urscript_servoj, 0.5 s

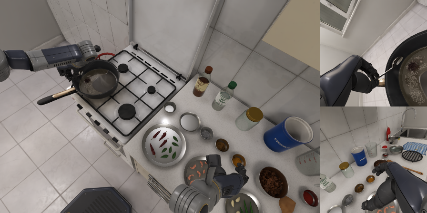R joints 49 55 -53 112 14 -96 101, 574 -287 250, 65 28 -71, 40 -91 0, 84, tips 15 -3 125, 24 96 125, 6 96 125, -10 40 66, -22 39 59. L joints 44 94 -114 55 77 -103 108, 489 480 94, -31 -3 -95, 24 -97 -4, 0, tips 15 -39 124, 23 -53 125, 7 -51 125, -10 -43 56, -22 -42 51. Torso joints 651. Camera 322 -173 815, 42 27 -87, 65 -76 8
servoj([0.8495, 0.9646, -0.9327, 1.9467, 0.2479, -1.6681, 1.7626]) # right
rq_move(32) # right
set_thumb([0.015, -0.003, 0.125]) # right
set_index([0.024, 0.096, 0.125]) # right
set_middle([0.006, 0.096, 0.125]) # right
set_ring([-0.010, 0.040, 0.066]) # right
set_little([-0.022, 0.039, 0.059]) # right
servoj([0.7632, 1.6322, -1.9948, 0.9556, 1.3386, -1.7898, 1.8767]) # left
rq_move(255) # left
set_thumb([0.015, -0.039, 0.124]) # left
set_index([0.023, -0.053, 0.125]) # left
set_middle([0.007, -0.051, 0.125]) # left
set_ring([-0.010, -0.043, 0.056]) # left
set_little([-0.022, -0.042, 0.051]) # left
set_torso([0.651])

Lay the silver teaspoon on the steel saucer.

servoj([0.9322, 0.9803, -0.8795, 1.9679, 0.2896, -1.6989, 1.7161]) # right
rq_move(31) # right
set_thumb([0.016, -0.003, 0.124]) # right
set_little([-0.021, 0.039, 0.059]) # right
servoj([0.7629, 1.6337, -1.9943, 0.9556, 1.3389, -1.7907, 1.8761]) # left
set_thumb([0.015, -0.048, 0.121]) # left
set_index([0.022, -0.049, 0.124]) # left
set_middle([0.006, -0.045, 0.123]) # left
set_ring([-0.011, -0.043, 0.055]) # left
set_little([-0.022, -0.041, 0.051]) # left
set_torso([0.650])
